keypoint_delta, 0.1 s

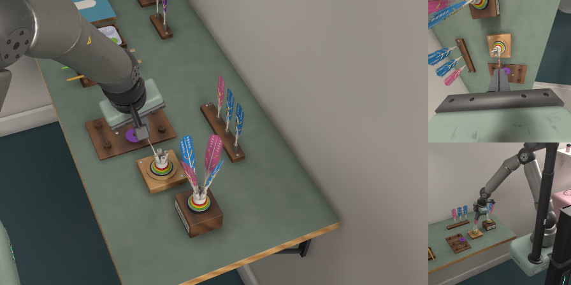R -99 873 782, 13 95 29, -88 25 -40, 1. Camera 1873, 4 76 65, 100 -5 0

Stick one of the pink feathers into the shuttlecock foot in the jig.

R500500500530491514470508486
